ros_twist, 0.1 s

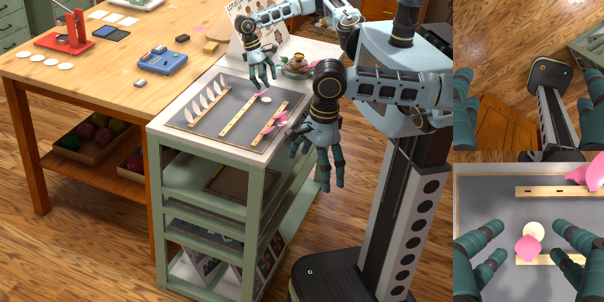R 270 -459 956, -33 28 -90, 64 77 0, 50, tips 19 -33 131, 19 33 131, -19 33 131, -19 -33 131. L 430 348 1190, 0 0 -100, 24 -97 0, 112, tips 19 66 131, 19 -66 131, -19 -66 131, -19 66 131. Base. Camera 876 1212 1918, -22 -78 -59, -97 25 3

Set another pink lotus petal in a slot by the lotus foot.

right_twist: {linear: {x: -0.002, y: -0.002, z: -0.088}, angular: {x: 0.06, y: 0.01, z: 0.00}}
right_gripper: {position: 0.050}
right_thumb: {thumb_x: 0.000, thumb_y: 0.000, thumb_z: 0.000}
right_index: {index_x: 0.000, index_y: 0.000, index_z: 0.000}
right_middle: {middle_x: 0.000, middle_y: 0.000, middle_z: 0.000}
right_ring: {ring_x: 0.000, ring_y: 0.000, ring_z: 0.000}
left_twist: {linear: {x: 0.000, y: 0.000, z: 0.000}, angular: {x: 0.00, y: 0.00, z: 0.00}}
left_gripper: {position: 0.112}
left_thumb: {thumb_x: 0.000, thumb_y: 0.000, thumb_z: 0.000}
left_index: {index_x: 0.000, index_y: 0.000, index_z: 0.000}
left_middle: {middle_x: 0.000, middle_y: 0.000, middle_z: 0.000}
left_ring: {ring_x: 0.000, ring_y: 0.000, ring_z: 0.000}
cmd_vel: {linear: {x: 0.000, y: 0.000}, angular: {z: 0.00}}
